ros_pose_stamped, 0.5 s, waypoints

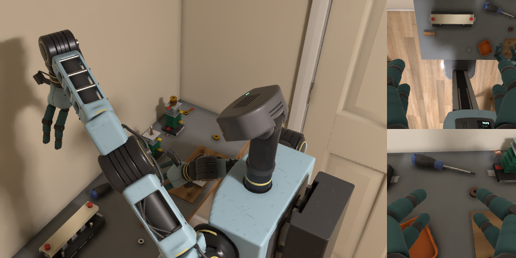R 448 -177 116, 79 -1 -61, -2 -100 0, 61, tips 19 -39 131, 19 38 131, -19 38 131, -19 -38 131. L 505 119 514, 0 0 -100, 0 -100 0, 112, tips 19 66 131, 19 -66 131, -19 -66 131, -19 66 131. Base. Camera -214 786 1302, 38 -67 -64, -86 -51 3
right_pose: {position: {x: 0.4480, y: -0.1771, z: 0.1157}, orientation: {x: 0.897, y: -0.007, z: 0.442, w: 0.004}}
right_gripper: {position: 0.0605}
right_thumb: {thumb_x: 0.0186, thumb_y: -0.0385, thumb_z: 0.1311}
right_index: {index_x: 0.0186, index_y: 0.0382, index_z: 0.1313}
right_middle: {middle_x: -0.0186, middle_y: 0.0381, middle_z: 0.1311}
right_ring: {ring_x: -0.0186, ring_y: -0.0382, ring_z: 0.1310}
left_pose: {position: {x: 0.5047, y: 0.1186, z: 0.5139}, orientation: {x: -1.000, y: 0.000, z: 0.000, w: 0.001}}
left_gripper: {position: 0.1117}
left_thumb: {thumb_x: 0.0186, thumb_y: 0.0661, thumb_z: 0.1310}
left_index: {index_x: 0.0186, index_y: -0.0661, index_z: 0.1310}
left_middle: {middle_x: -0.0186, middle_y: -0.0661, middle_z: 0.1310}
left_ring: {ring_x: -0.0186, ring_y: 0.0661, ring_z: 0.1310}
base: {forward: 0.0000, left: 0.0000, turn_left: 0.000}

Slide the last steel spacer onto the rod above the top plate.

right_pose: {position: {x: 0.4062, y: 0.0030, z: 0.0578}, orientation: {x: 0.866, y: -0.013, z: 0.499, w: 0.007}}
right_gripper: {position: 0.0611}
right_thumb: {thumb_x: 0.0186, thumb_y: -0.0384, thumb_z: 0.1311}
right_middle: {middle_x: -0.0186, middle_y: 0.0384, middle_z: 0.1311}
right_ring: {ring_x: -0.0186, ring_y: -0.0386, ring_z: 0.1310}
left_pose: {position: {x: 0.5053, y: 0.1205, z: 0.5134}, orientation: {x: -1.000, y: 0.000, z: 0.000, w: 0.000}}
